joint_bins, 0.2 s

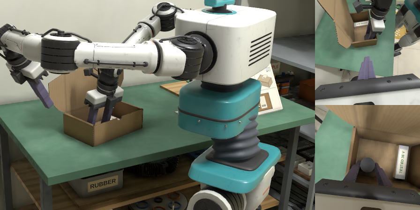R joints 94 -8 -116 82 80 -68 105, 456 79 29, 28 -5 -96, -17 -99 0, 53. L joints 99 53 -103 77 126 -80 -81, 508 255 170, -9 -49 -87, -98 18 0, 0. Torso joints 386. Base. Camera -509 1312 707, 48 -81 -35, -85 -52 4

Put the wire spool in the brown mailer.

133 127 125 129 133 131 128 97 132 128 129 128 129 124 130 0 119 128 128 128
